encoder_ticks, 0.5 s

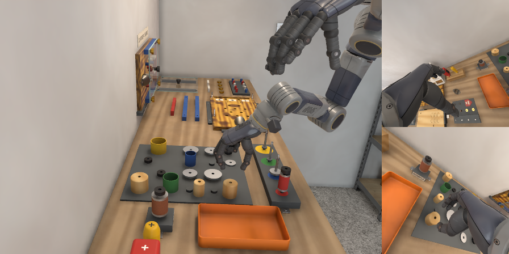R joints 29 17 -53 99 -14 -84 46, 496 -163 106, -1 -1 -100, 92 -39 0, 42, tips 15 19 124, 24 75 125, 6 76 125, -10 40 66, -21 39 60. L joints -59 92 53 97 -75 -97 -33, 506 106 461, 0 0 -100, -100 0 0, 96, tips 15 12 123, 21 -106 124, 4 -106 125, -13 -107 122, -28 -104 102. Torso joints 737. Base. Camera 821 569 574, -24 -88 -41, -97 24 4
2381,2239,1447,3171,1891,1096,2577,42,15,19,124,24,75,125,6,76,125,-10,40,66,-21,39,60,1380,3100,2646,3151,1200,948,1677,96,15,12,123,21,-106,124,4,-106,125,-13,-107,122,-28,-104,102,737,0,0,2048

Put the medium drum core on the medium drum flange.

2388,2383,1490,2958,2110,1297,2361,42,15,19,124,24,75,125,6,76,125,-10,40,66,-21,39,60,1379,3100,2645,3152,1199,947,1676,96,15,12,123,21,-106,124,4,-106,125,-13,-107,122,-28,-104,102,737,0,0,2048
